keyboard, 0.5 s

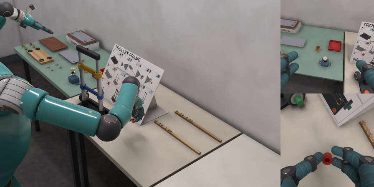R -38 955 1358, 2 95 32, 98 -8 19, 13, tips 0 -16 146, 12 16 146, -12 14 147. L -511 680 1787, 56 63 54, 70 0 -71, 105, tips 0 62 146, 12 -60 146, -12 -60 146. Base. Camera 1823, 0 52 86, 100 1 0

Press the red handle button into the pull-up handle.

R> a3 f24 s4 i15 q10 l2 x3
